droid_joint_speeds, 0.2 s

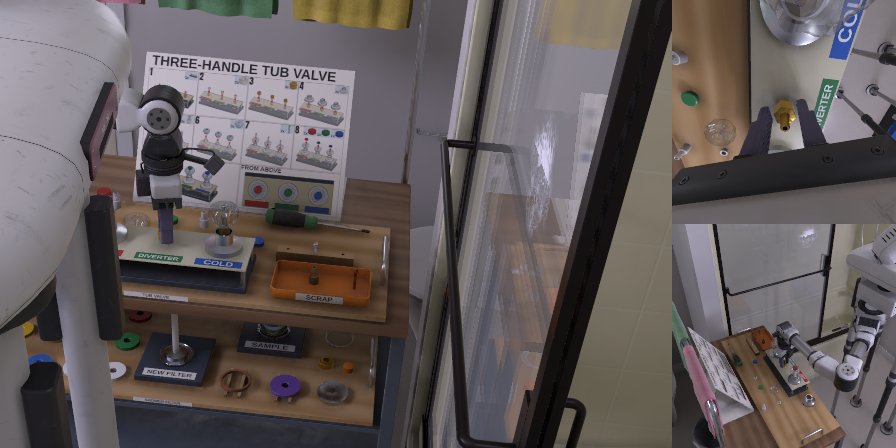R joints -32 88 88 124 90 93 -12, 586 -196 931, 0 1 -100, -98 -18 0, 31. Torso joints 670. Base. Camera -644 -339 1700, 85 -10 -52, -8 -99 7

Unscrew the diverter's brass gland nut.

[0.00, 0.02, 0.01, 0.00, -0.02, -0.04, 2.02, 0.72, 0.000, 0.000, 0.000, 0.00]
